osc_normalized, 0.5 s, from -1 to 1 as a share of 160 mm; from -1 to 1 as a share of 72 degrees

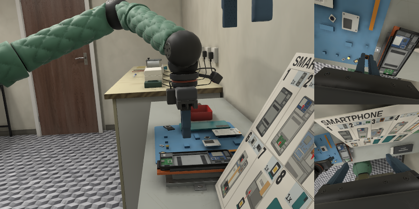R 773 -299 1176, 0 0 -100, 0 -100 0, 110. L 730 -1 921, 0 0 -100, -3 -100 0, 11. Camera 643 -675 1147, 3 98 -22, 100 -4 -6

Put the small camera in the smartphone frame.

[-0.002, 0.000, 0.001, 0.000, 0.000, 0.000, -1.00, 0.240, -0.593, -0.020, -0.004, -0.003, -0.012, 0.84]
